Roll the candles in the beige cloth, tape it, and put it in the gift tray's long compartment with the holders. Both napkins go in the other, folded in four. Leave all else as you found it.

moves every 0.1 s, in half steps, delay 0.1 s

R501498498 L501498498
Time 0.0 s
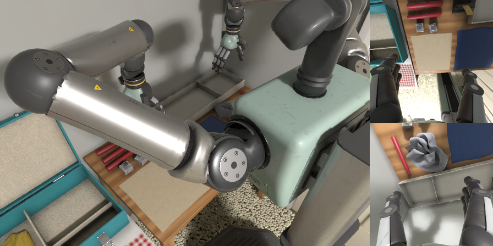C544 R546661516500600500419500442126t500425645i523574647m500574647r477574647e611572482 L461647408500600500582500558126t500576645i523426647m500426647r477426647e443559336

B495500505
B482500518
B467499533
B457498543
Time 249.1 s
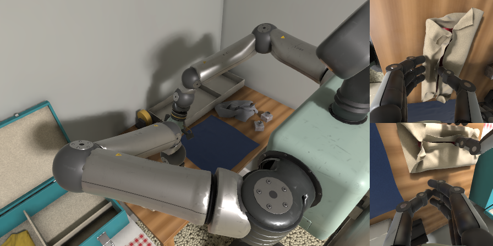C544 R477702423471591472434459436000t500494644i523502646m500508647r477502646e566607463 L480713386490599511431485571024t500522645i523480646m500480646r477480646e447604329

L500494503503500503500t500503500i500497500m500497500r500497500
L500492500t500503500i500497500m500497500r500497500
L500492500
L500488503497500500500
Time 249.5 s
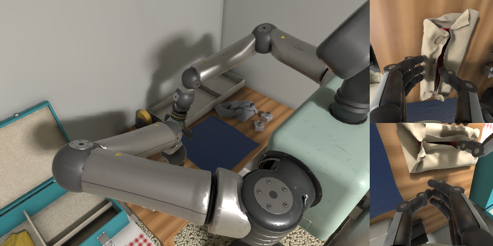C544 R477702423471591472434459436000t500494644i523502646m500508647r477502646e566607463 L480712386488598513432482571031t500525645i523476646m500476646r477476646e447603329

L501482504495500497500
L503476506493500495500
L503474506492500491500
L504474504492500491500t500501500i500499500m500499500r500499500
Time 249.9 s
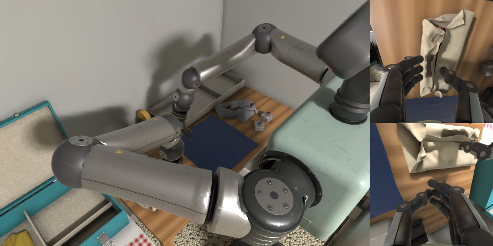C544 R477702423471591472434459437000t500494644i523502646m500508647r477502646e566607463 L480708387491599509431487572033t500526645i523475646m500475646r477475646e447601329

L503476503491500492500
L503482503493500495500
L503490503497500497500
L503496500499500499500
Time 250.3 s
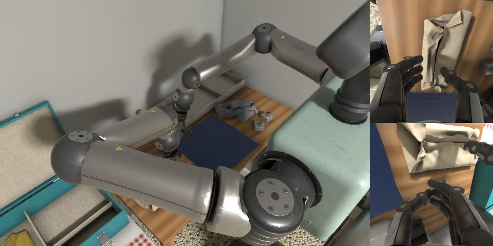C544 R477702423471591472434460436000t500494644i523502646m500508647r477502646e566607463 L480704388496600504431494572035t500527645i523475646m500475646r477475646e448598330

hold
hold
L503500503t500499500i500501500m500501500r500501500
L505500506t500497500
L509502510499500499500t500499500
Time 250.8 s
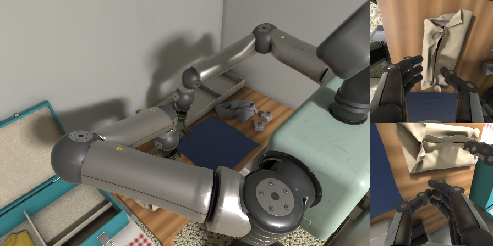C544 R477702423471591472434460436000t500494644i523502646m500508647r477502646e566607463 L480704388497600503431495572035t500527645i523475646m500475646r477475646e448598330

L511504512t500499500
L511508515499500499500t500496499i500503500m500502500r500502500
L512508516499500499500t500497500m500503500r500503500
L512508516499500499500t500499500i500501500m500501500r500501500
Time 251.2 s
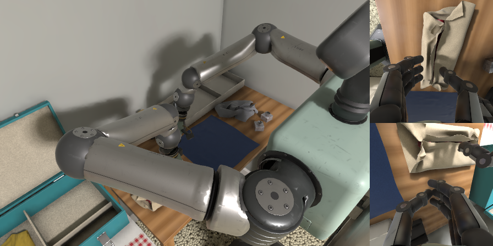C544 R477702423471591472434460436000t500494644i523502646m500508647r477502646e566607463 L481705391498600503431497572032t500526645i523475646m500475646r477475646e449599334

L509508513499500499500t500496500i500502500m500502500r500502500
L508508509499500499500t500498500i500503500m500502500r500502500
L507508505499500499500t500499500i500501500m500501500r500501500
L503510503499500499500t500496499i500502500m500502500r500502500e505502512
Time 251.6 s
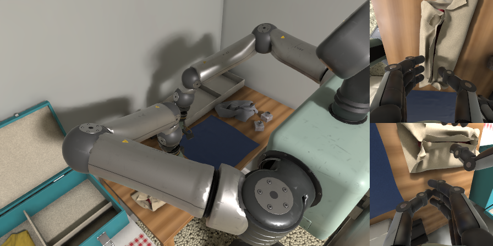C544 R477702423471591472434459437000t500494644i523502646m500508647r477502646e566607463 L483707394499600501431499572027t500522644i523478646m500478646r477478646e450601338

Re497498497 L503512503497500497500t500499500i500502500m500502500r500502500
L503510503i500501500m500501500r500501500
L503510500496500498500t500497500i500502500m500502500r500502500
L503510500t500499500m500502500r500502500
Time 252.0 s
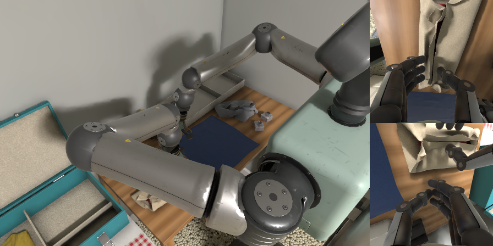C544 R477702423471591472434459436000t500494644i523502646m500508647r477502646e566607463 L484710395501600500431501572023t500520644i523480646m500480646r477480646e450602339

L503510500499500499500i500501500m500501500r500501500
L503506500t500496499i500503499m500502499r500502499
L501502499t500499500i500502500m500502500r500502500
L501500499503500503500t500501500i500500501m500499500r500499500
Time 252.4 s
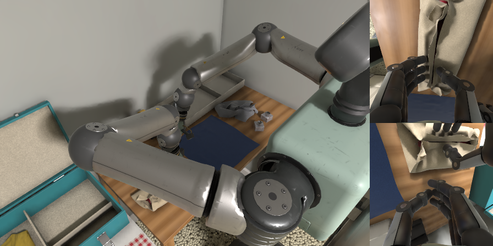C544 R477702423471591472434459436000t500494644i523502646m500508647r477502646e566607463 L484712395502600498431503572019t500519644i523482646m500481646r477481646e451603341

L503500500504500504500t500498500i500501500m500501500r500501500
L504500499505500506500t500499501i500502500m500501500r500501500
L503500497505500506500t500497501i500505500m500504501r500504501
L501498499505500503500t500497501
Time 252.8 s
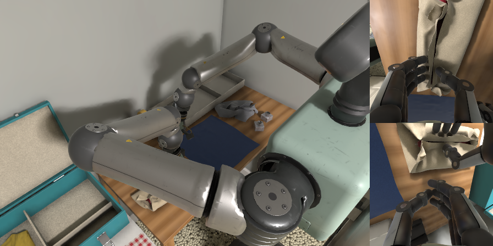C544 R477702423471591472434460436000t500494644i523502646m500508647r477502646e566607463 L484712395500600500431500572018t500517644i523483647m500482646r477482646e450603341

L501498499505500503500t500496500i500505500m500504500r500504500
Lt500499500i500501500m500501500r500501500
Lt500496499i500502499m500503499r500503499
Lt500499500i500501500m500502500r500502500
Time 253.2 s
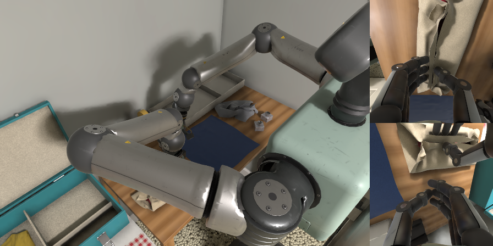C544 R477702423471591472434460436000t500494644i523502646m500508647r477502646e566607463 L484713395497600504431495572010t500514645i523488647m500486647r477486647e450603340

Lm500501500r500501500
Lt500497499i500502500m500502500r500502500
Lt500499500i500501500m500501500r500501500
Lt500499500
Lm500501500r500501500
L503500500t500499500i500501500
L503500500501500501500t500496498i500502499m500503499r500503499
Lt500498500i500503500m500503500r500503500
L501500499t500497500i500504500m500504500r500504500
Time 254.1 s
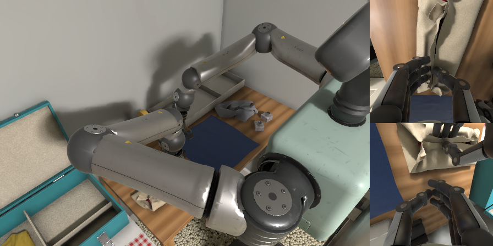C544 R477702423471591472434460436000t500494644i523502646m500508647r477502646e566607463 L484713395497600504431495572004t500511644i523490646m500489646r477489646e450603340

Lt500498501m500504500r500504500
L501500499t500497501i500504500m500504500r500504500
Lt500496500i500504500m500505500r500504500
Lt500495500i500504500m500506499r500504500
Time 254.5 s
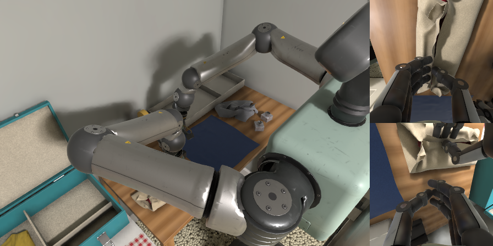C544 R477702423471591472434459436000t500494644i523502646m500508647r477502646e566607463 L484713395496600504431495572000t500509645i523494646m500492647r477494646e450604340

Lt500499500i500505500m500507499r500505500
Lt500497499i500501500m500504498r500501500
Lt500493497i500502499m500506497r500501499
Lt500489496i500502499m500508497r500502499
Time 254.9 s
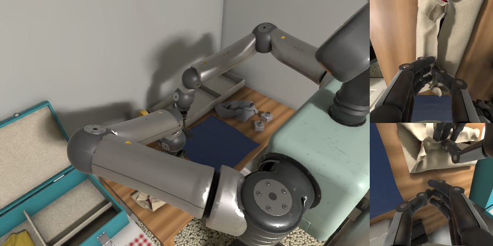C544 R477702423471591472434459436000t500494644i523502646m500508647r477502646e566607463 L484713395496600504431494572000t500509646i523499647m500492648r477498647e450604340

Lt500489496i500503499r500503499
Lm500509497
hold
hold
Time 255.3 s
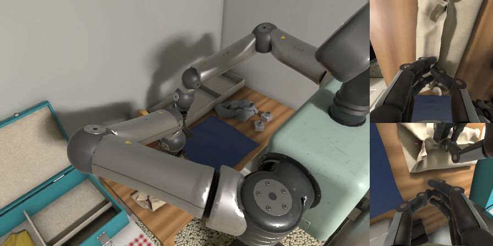C544 R477702423471591472434459436000t500494644i523502646m500508647r477502646e566607463 L484713395496600504431494572000t500507646i523501645m500491649r477500645e450604340

Lm500510496
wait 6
R497502500497498497500 L503500497501500501500
R493506498497498494500 L503498497505500503500
R487510498496496490500 L503496497508500503500
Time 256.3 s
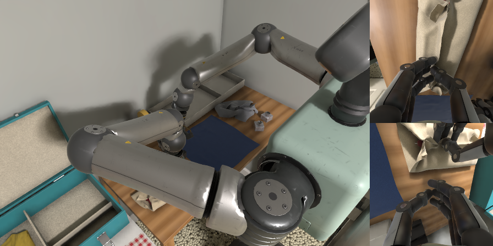C544 R477703423472592471434460436000t500494644i523502646m500508647r477502646e565607463 L484713395496600505431493572000t500507646i523501645m500490648r477500645e450604340

R483514496494494487500 L501492499512500505500
R479516495492494485500 L501490499514500506500
R479518495492494485500 L503490497515498508500
R481520493494494487500 L503490497517498507500
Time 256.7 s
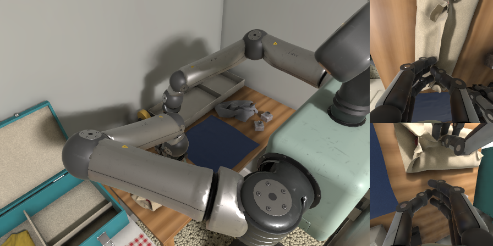C544 R473706422483592466433463436000t500494644i523502646m500508647r477502646e557609456 L484711395492599514431484571000t500507646i523501645m500490649r477500645e449603336

R483518493495496488500 L503490497517500507500
R486514491497498494500 L503492497517500507500
R489512491499498499500 L503492500515500505500
R495514491 L503494500512498505500
